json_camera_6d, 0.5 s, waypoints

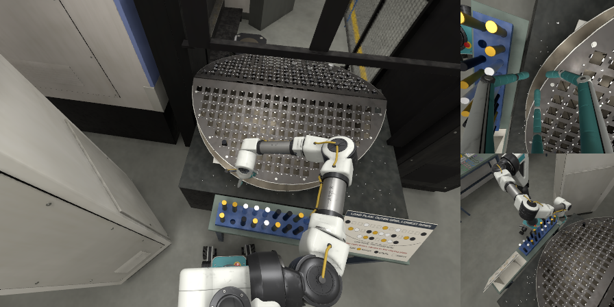R 71 130 1201, 3 33 95, 41 -87 29, 43, tips 0 -28 199, 25 14 199, -25 14 199. Base. Camera 1366, 0 -48 -88
{"arm": {"position": [0.071, 0.130, 1.201], "rotation": [-0.912, -0.381, 0.155, 0.410, -0.865, 0.288], "gripper": 0.043, "thumb": [0.000, -0.028, 0.199], "index": [0.025, 0.014, 0.199], "middle": [-0.025, 0.014, 0.199]}, "base": [0.000, 0.000, 0.000]}

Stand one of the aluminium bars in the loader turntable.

{"arm": {"position": [0.131, 0.250, 1.186], "rotation": [-0.911, -0.364, 0.194, 0.412, -0.812, 0.412], "gripper": 0.044, "thumb": [0.000, -0.028, 0.199], "index": [0.025, 0.014, 0.199], "middle": [-0.025, 0.014, 0.199]}, "base": [0.000, 0.000, 0.000]}
